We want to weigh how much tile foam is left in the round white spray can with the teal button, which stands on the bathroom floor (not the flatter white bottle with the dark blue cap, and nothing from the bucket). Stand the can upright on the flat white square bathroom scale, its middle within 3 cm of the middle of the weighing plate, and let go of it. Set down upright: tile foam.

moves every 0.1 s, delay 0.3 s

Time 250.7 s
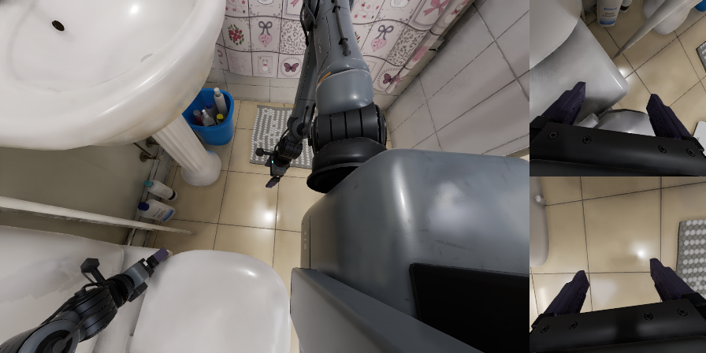C568 R503688324467594489498511599094e536563381 L408659240490594533579487560094e444592150

hold
R492500500500500501500 L503497503501501500500
R480501499501500502500 L508491507502503500500
R467502499501501504500 L512486510503505500500
R458502499501501505500 L515483511505506501500
R452502499501501505500 L518481513506507501500
R448502498501501506500 L521478514506508501500
R447502498502501506500 L523476514506508501500
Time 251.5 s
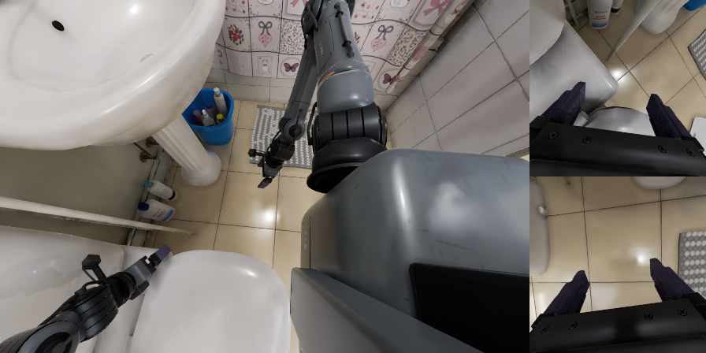C568 R489689323462592491498509600094e538569381 L413653244492592539583485553094e444591148

R447501498502500506500 L525476513506509501500
R447501498501500506500 L526476512506510501500
R447501498501501506500 L527475511506509501500
R447501498502501506500 L528476509505509501500
R447500498502501506500 L528477507505510502500
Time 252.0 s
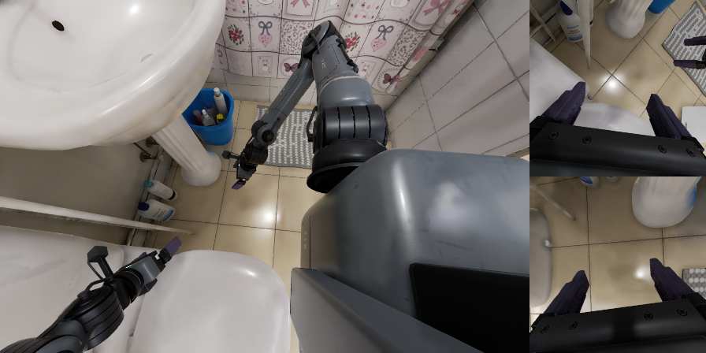C568 R457690323450587494498506600094e540591378 L428639252498586551592482535094e444589146

R447500498501501506500 L529478505505510502500
R447500498501501506500 L529478503505510502500
R448500498502501506500 L528481502504509502500
R448499498502501505500 L526483501504509502500
R451499499501501505500 L523485500504508502500
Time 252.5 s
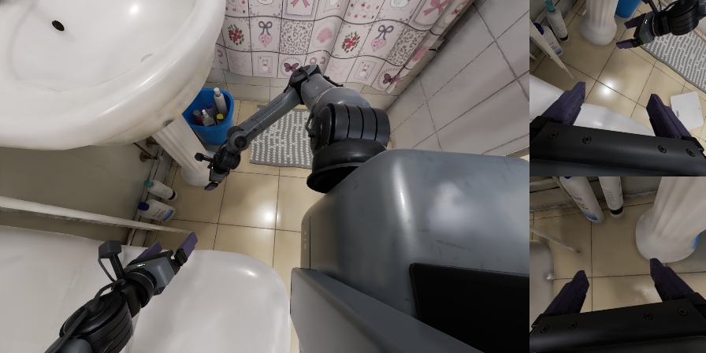C568 R430690322442581497499504600094e531613369 L442627254504581558597483518094e445587143

R455499499501501505500 L521487499503507502500
R462499499502501505500 L519489498502506502500
R468499499501501504500 L517491498502505502500
R474499499501500503500 L514493499502505501500
R480499499501500502500 L512494499501504501500
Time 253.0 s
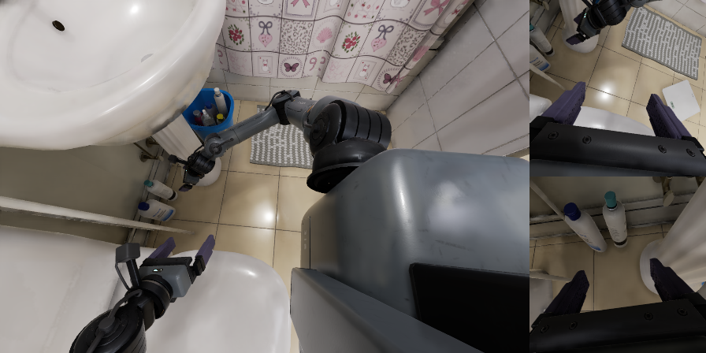C568 R402690321434575500501501600094e517624359 L456619254509578562599487502094e445586141

R488500500 L507497499501502501500
R495500500500500501500 L503499500
L501500500
hold
hold
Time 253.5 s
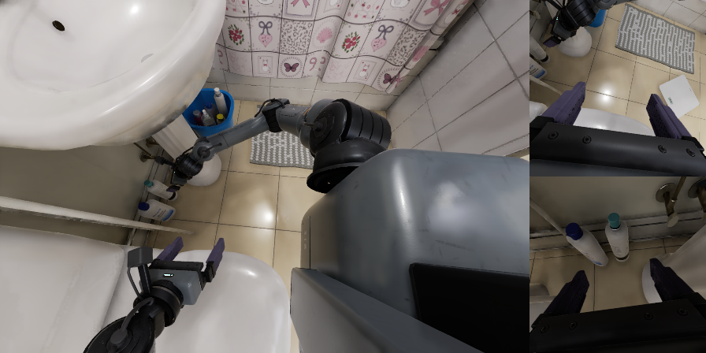C568 R394690320432573501501500600094e511626355 L460617254511577563599489497094e445585140

R500503500 L499503500
R500509500e501511499 L499510500e500508500
R500517500e501520499 L500517500e500516500
R501521500e500522500 L501520499e500520500
R501517500e500518501 L501517500e500517500
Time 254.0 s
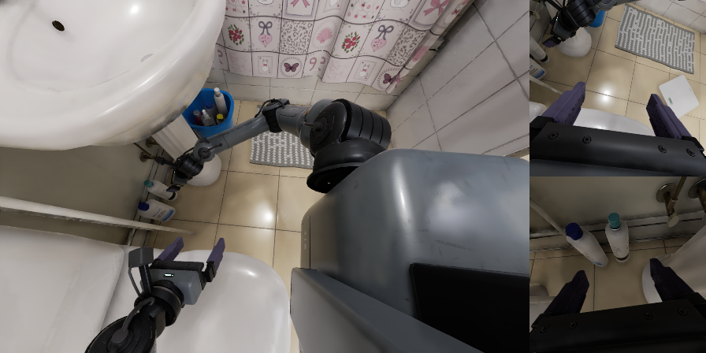C568 R394690320432573501501500600094e511625355 L460617254511577563599489497094e446584140

R500510500e500512500 L500511500e500511501
Re500504500
hold
hold
hold
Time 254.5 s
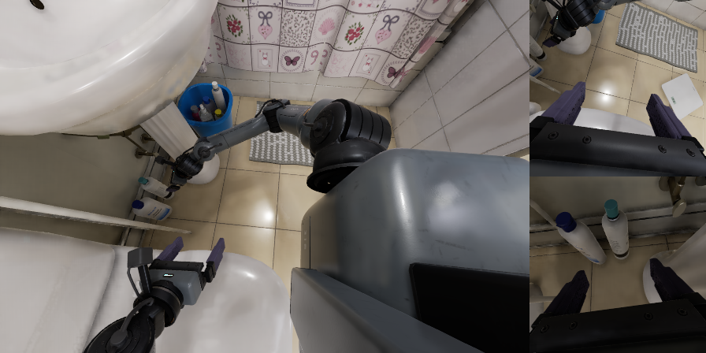C568 R394689321432573501501500600094e511626355 L460616253511577563599489497094e445585140

hold
B509500500
B523499500
B535499500
B540499501
B535500501
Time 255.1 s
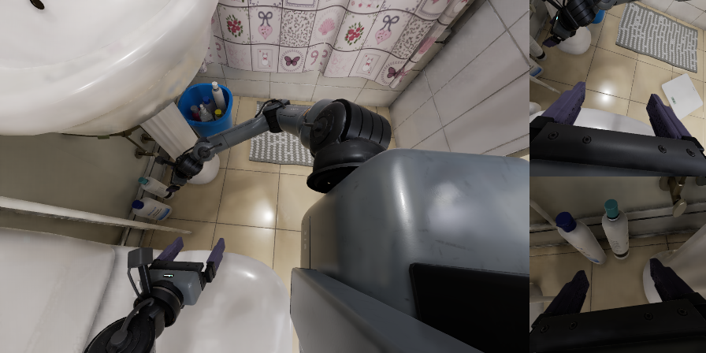C568 R395690320432574501501500600094e508626355 L461617253511577563599488497094e442585141

B520500500
hold
hold
hold
hold
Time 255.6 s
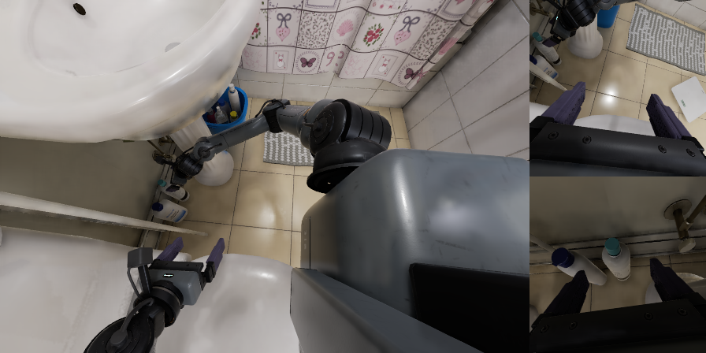C568 R393689321432573501501500600094e512627355 L460617253510577563599489497094e447585140

hold
hold
hold
hold
hold
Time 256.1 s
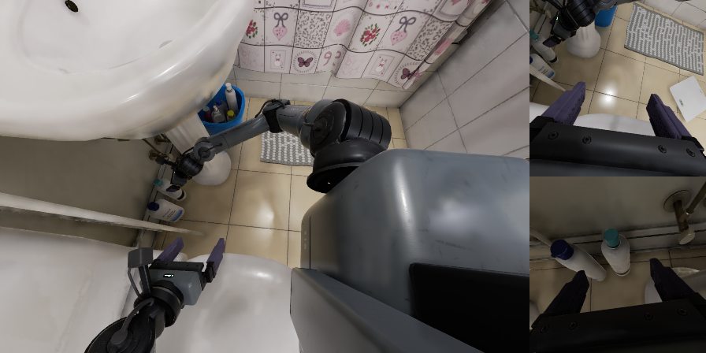C568 R394689321432573501501500600094e512627355 L460617253510577563599489497094e446585140

R498501500500500500491
R493509500500500501500
R490519499
R489528498500500501500
R485532497500500502500
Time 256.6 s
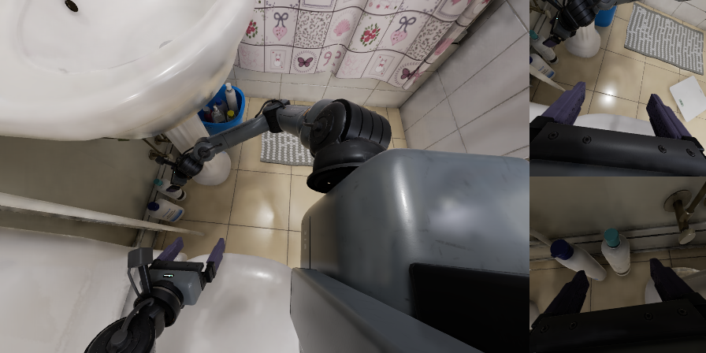C568 R394690320432573501501500600094e511627354 L460617253511577563599489497094e445585140

R480532498
R477530499500500502500
R476525500
R477520500
R481516500
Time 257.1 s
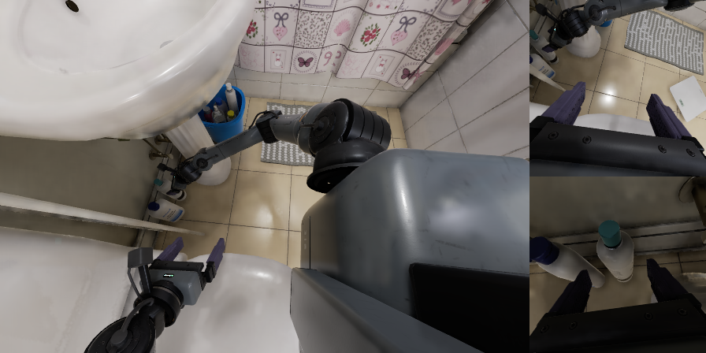C568 R385707320430571500501500600085e502632343 L460617253511577563599489497094e445585140

R484513500500501500460
R488510500500501500460
R491506500500500500460
R495503501
R499501501500500500460
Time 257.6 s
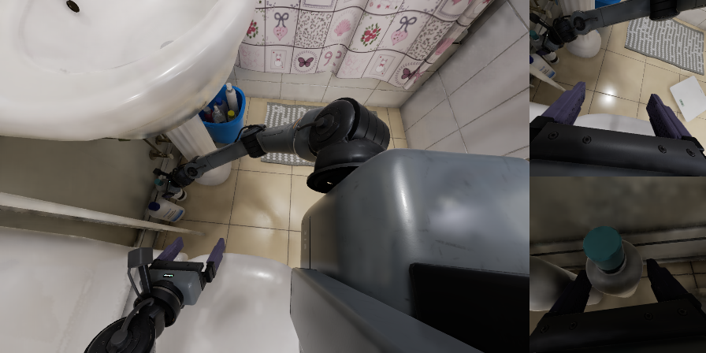C568 R374716319429571501501500600085e490633331 L460617253511577563599489497094e445585140

R501501501500500500460
R501501501500500500490
R501501500501500500490
R501501500501500499490
hold
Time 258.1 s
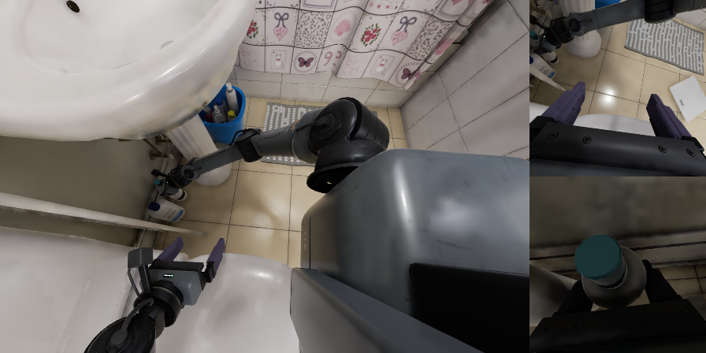C568 R372718320429570500501501600068e488633330 L460617253511577563599489497094e445585140

hold
hold
hold
hold
R502489500
R505476500
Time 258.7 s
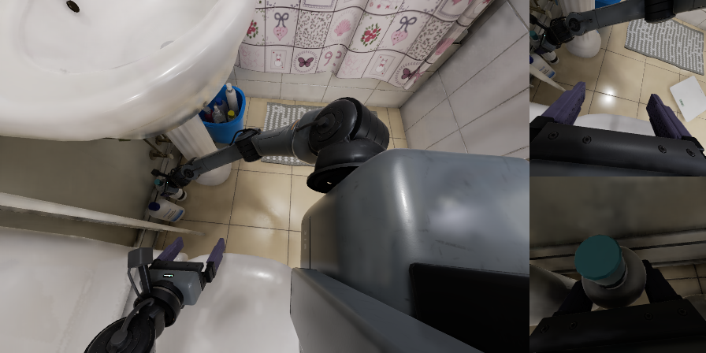C568 R372718320429571500501501600068e488633330 L460617253511577563599489497094e445585140

R506464500500500501500
R511459501e521497526
R523465498
R537477495
R546489492
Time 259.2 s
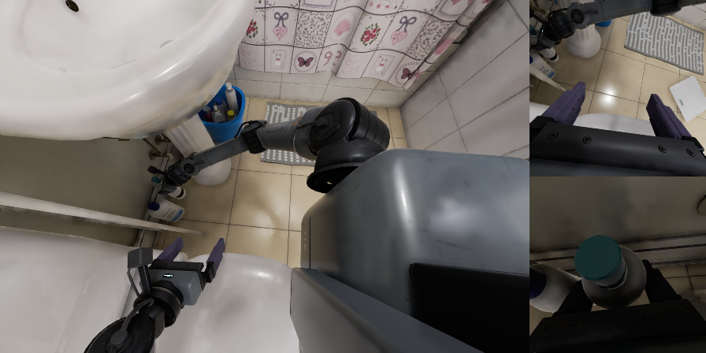C568 R376704320430571501501500600068e496631340 L460617253511577563599489497094e445585140

R547496493
R543500494
R536499495
R530499495
R526499496
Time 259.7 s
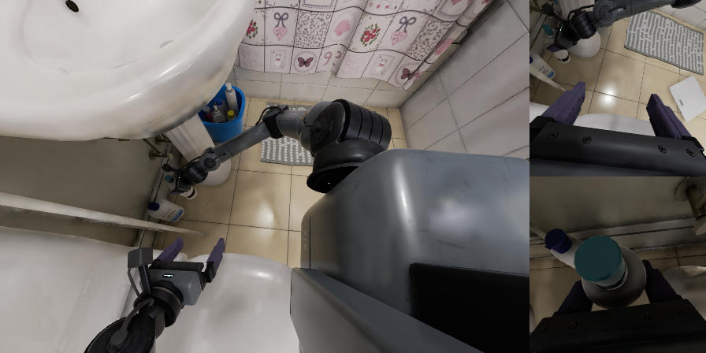C568 R402698316429571501501500600068e515629354 L461617253511577563599489497094e445585140

R521500497
R516500498
R508500499
hold
hold
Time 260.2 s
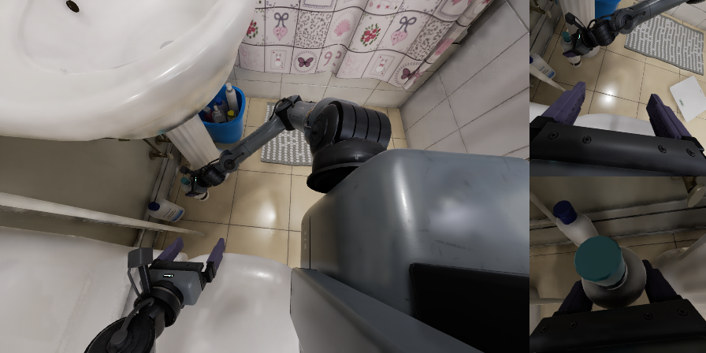C568 R414698314429571501501500600068e524626359 L460617253511577563599489497094e445585140

hold
hold
B498501498
B493502491
R501499500 B485504482
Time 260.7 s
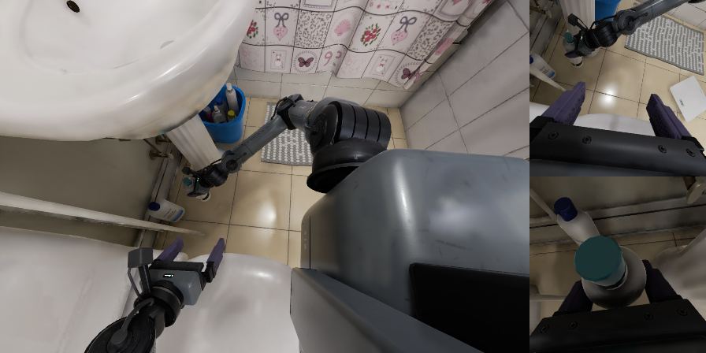C568 R414698314429571501501500600068e524626359 L460617253511577563599489497094e445585140

B477507473
B469510464
B462512455
B456514448
B451517441
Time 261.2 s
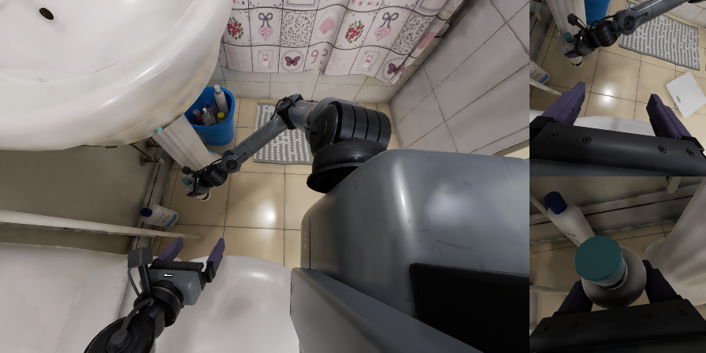C568 R414698314429571501501500600068e524626359 L460617254511577563599489497094e446585140

B446519435
B442520431
B439521427
B437523424
B436524423
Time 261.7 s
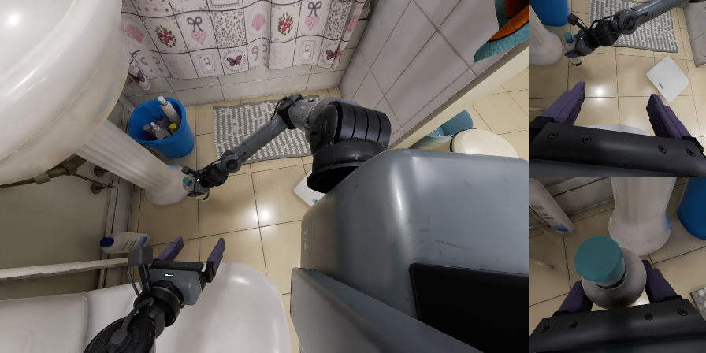C568 R414698314429571501501500600068e517626359 L460617253511577563599489497094e445585139

B436523422
B437523423
B438522425
B440521428
B443520432
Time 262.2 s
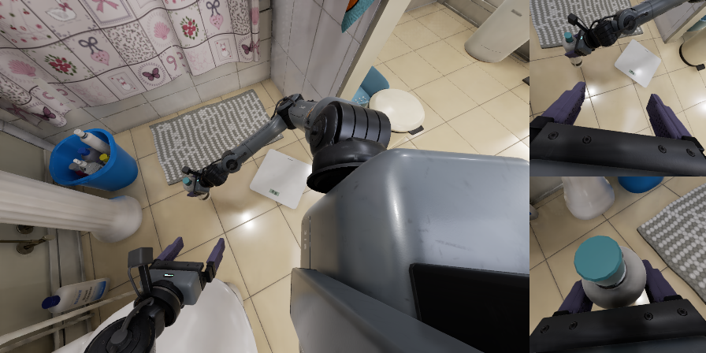C568 R414698314429571501501500600068e517626360 L461617253511577563599489497094e445585139

B448518437
B453516443
B459514450
B465512458
B472509467
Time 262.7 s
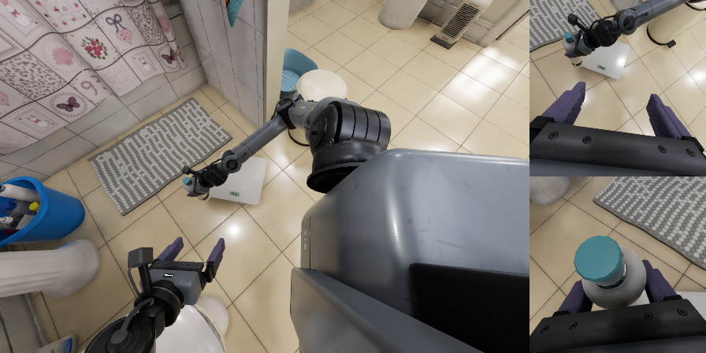C568 R415699314429571501501500600068e524626359 L461617253511577563599489497094e445585140

B479506475
B487504484
B494501493
hold
hold
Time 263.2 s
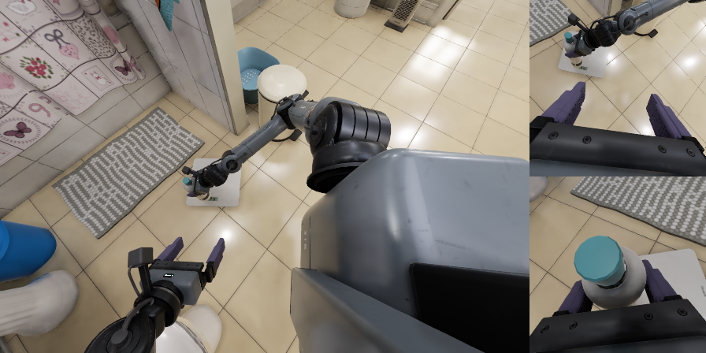C568 R415699314429571501501500600068e523626359 L461617253511577563599489497094e445585140

hold
hold
hold
R503501511
R504501524
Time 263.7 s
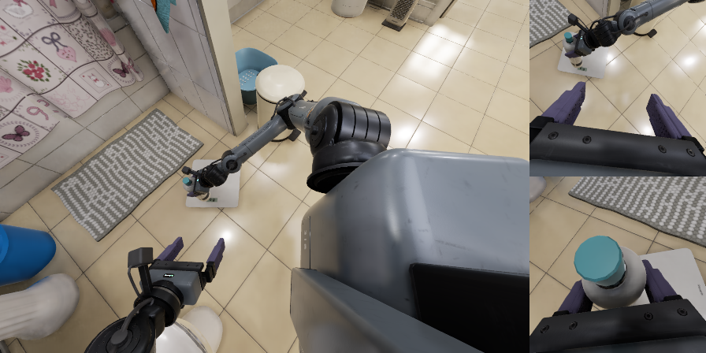C568 R414698314429571501501500600068e524626359 L460617253511577563599489497094e445585140

R506502535
R508503539
R509503537500500500500
R508504533
R506506528
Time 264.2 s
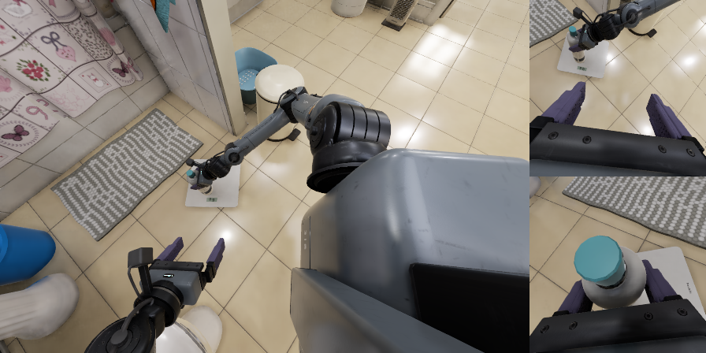C568 R417700327429571501501500600068e528620364 L460617253511577563599489497094e445585140

R504509524
R503513516
R502517508
R501516501
R500513498
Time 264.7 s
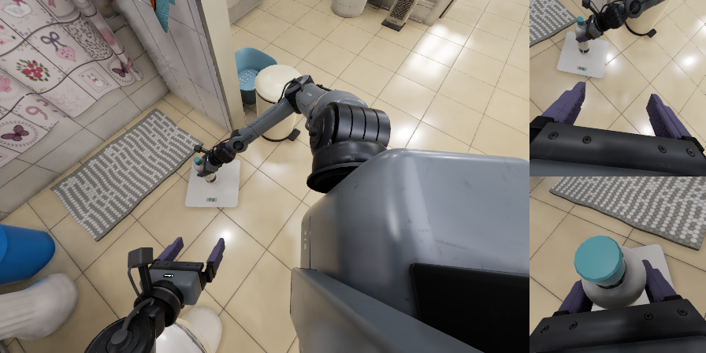C568 R420705342429571500501500600068e530616367 L460617253511577563599489497094e445585140

R499509500
R499506501
R500502501
R501501501
hold
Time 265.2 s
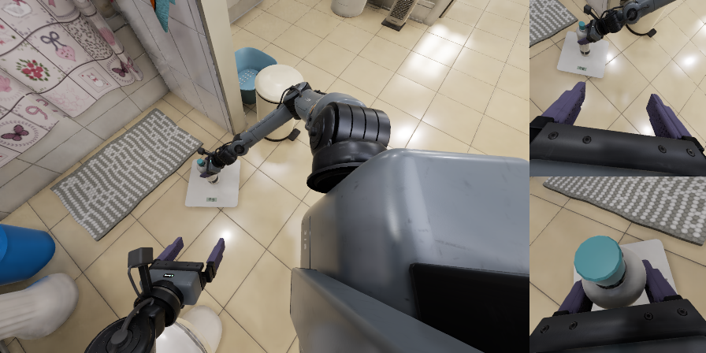C568 R420712342429570501501500600068e529620364 L460617253511577563599489497094e445585140

hold
R501502500500500500526
hold
hold
hold
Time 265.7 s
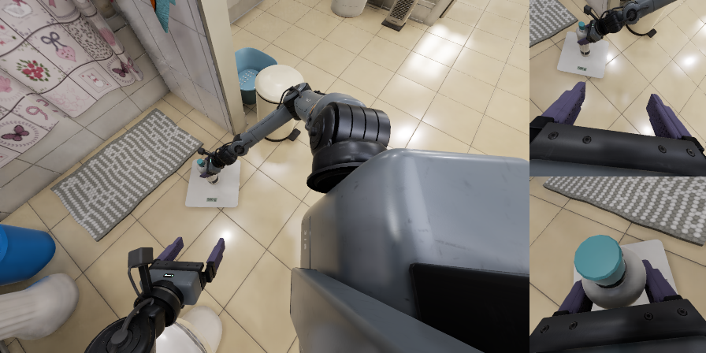C568 R420712342429570500501501600068e529620364 L460617253511577563599489497094e446585140

hold
hold
R501498500
R508490500500500499500
R516481501
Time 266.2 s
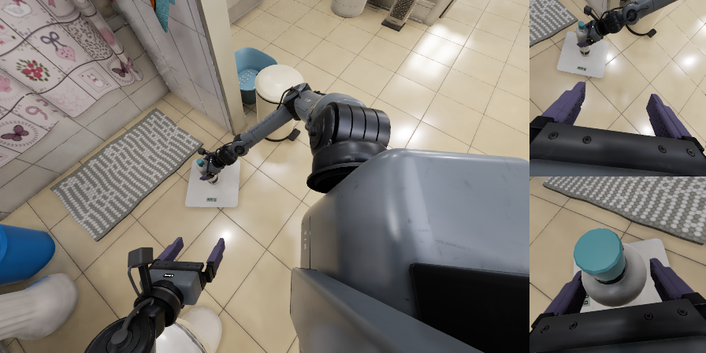C568 R420712342429571500501501600094e529620364 L460617253511577563599489497094e445585140

R524473501500500499500
R529468500
R529467500500500499500
R526469499500500499500
R522473499
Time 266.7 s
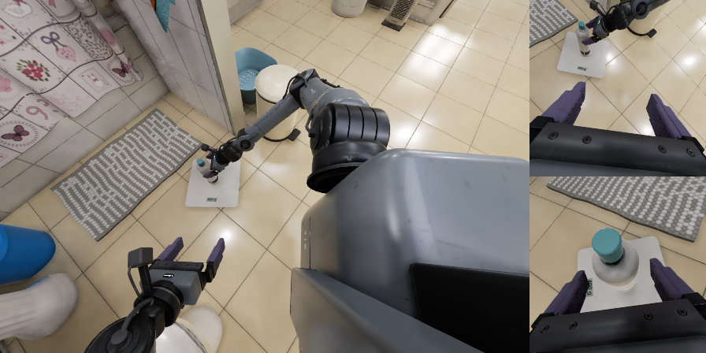C568 R430701342430572501501500600094e536608372 L460617253511577563599489497094e445585140

R519478500500500499500
R516483500
R512487500
R506493500
hold
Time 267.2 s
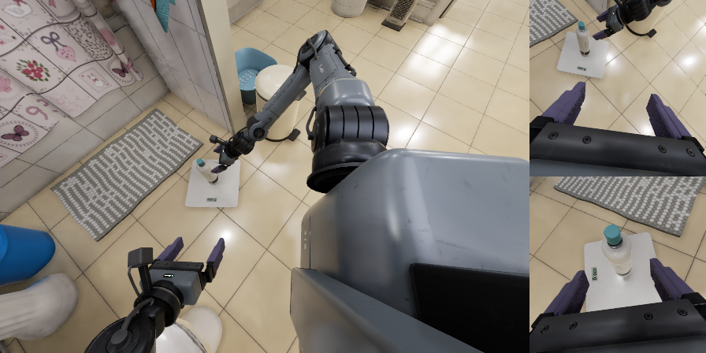C568 R443686342432573501501500600094e539588379 L460617253511577563599489497094e445585140

hold
hold
R500500500
hold
hold
